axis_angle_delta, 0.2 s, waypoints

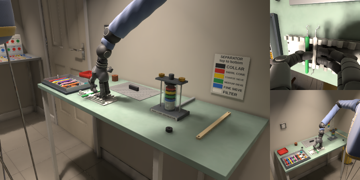R 582 -295 870, 18 25 -95, -57 -76 -31, 12, tips 0 -18 158, 15 17 160, -15 17 160. Base. Camera -481 -652 1267, 94 12 -32, 13 -99 0

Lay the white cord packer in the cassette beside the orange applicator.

position: 0.0 0.0 0.0; gripper: 0.5; thumb: 0.0 0.4 0.0; index: 0.0 -0.4 0.0; middle: 0.0 -0.5 0.0
base: 0.0 0.0 0.0
